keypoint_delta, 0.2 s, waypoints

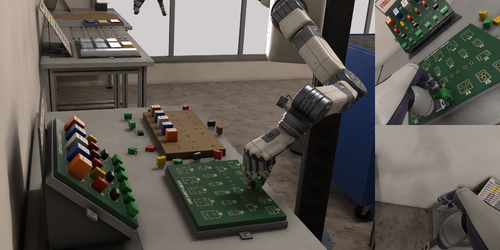R -144 227 1931, 0 100 0, -99 0 17, 96, tips 15 -12 123, 21 106 124, 4 106 125, -13 107 122, -28 104 102. L 184 501 996, -4 100 0, 96 4 29, 4, tips 16 -34 125, 15 -61 125, 6 -45 63, -10 -43 56, -22 -41 51. Base. Camera 554, 1 35 94, 100 -4 0

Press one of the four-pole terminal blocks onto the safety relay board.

R499500499501500500501500500 L500501500496500499504500501t502485495i502515495m500500501r500500500l500500500 B500500500
